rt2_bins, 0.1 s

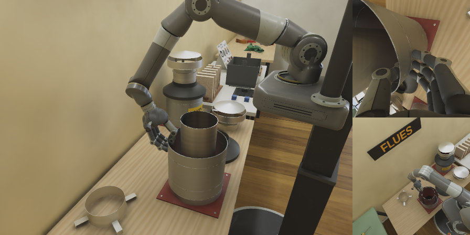R 467 250 220, -43 -16 -89, 83 31 -45, 0, tips 0 -12 175, 30 10 177, 0 11 178, -30 6 176. Camera -60 932 809, 51 -72 -47, -82 -58 0

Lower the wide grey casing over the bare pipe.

0 127 128 124 128 128 128 255 128 128 128 128 128 128 128 128 128 128 128 128
